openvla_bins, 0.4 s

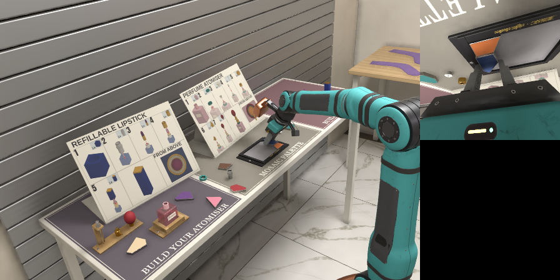R 253 0 1623, -28 65 71, -66 41 -63, 37. Camera 1701, -10 -88 -47

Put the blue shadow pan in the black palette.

128 128 128 128 129 127 122
